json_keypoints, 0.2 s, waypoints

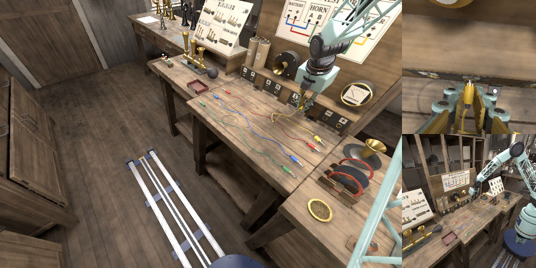R 862 3 71, 27 -17 -95, -54 -84 -1, 16. Camera 51 239 603, 62 25 -75, 37 -93 0
{"arm": {"points": [828.7, 23.2, 184.6, 871.3, 17.5, 71.1, 851.9, -12.4, 71.0]}}

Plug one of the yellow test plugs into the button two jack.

{"arm": {"points": [837.6, 19.8, 184.5, 876.2, 5.7, 71.3, 865.1, -11.0, 71.3]}}
